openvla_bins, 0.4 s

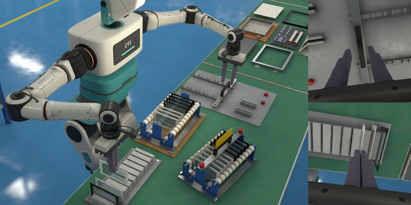R -149 239 1327, -2 80 59, -51 50 -70, 1. L 382 -113 1894, -3 80 60, -86 -32 39, 37. Base. Camera 1116, 3 -80 -60

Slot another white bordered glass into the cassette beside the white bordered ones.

150 63 125 128 128 128 0 128 128 128 128 128 128 74 128 128 128
